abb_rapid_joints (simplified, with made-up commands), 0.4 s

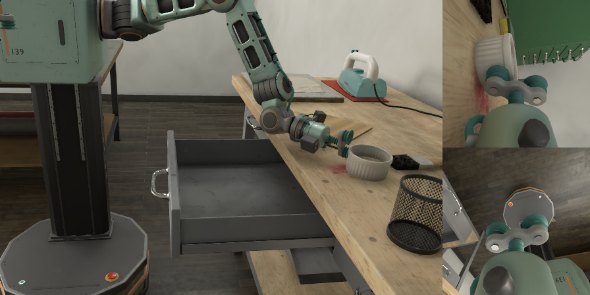R joints 146 -1 63 89 62 -56 1, 458 19 1156, 0 0 -100, 0 -100 0, 40. L joints 120 43 -23 85 -15 61 -125, 575 741 951, 76 65 -4, 28 -27 92, 0. Torso joints 645. Camera 1273 333 1264, -90 16 -40, 15 99 6
T_ROB_R: MoveAbsJ [145.8,-1.1,63.2,89.5,62.1,-56.1,1.2], v10, fine, tool0;
T_ROB_R: g_MoveTo 40.0;
T_ROB_L: MoveAbsJ [119.6,43.1,-22.6,85.2,-15.0,60.9,-125.4], v10, fine, tool0;
T_ROB_L: g_MoveTo 0.0;
Set_torso [644.8];

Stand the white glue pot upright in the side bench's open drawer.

T_ROB_L: MoveAbsJ [120.1,42.6,-23.8,85.5,-16.3,61.4,-125.1], v20, fine, tool0;
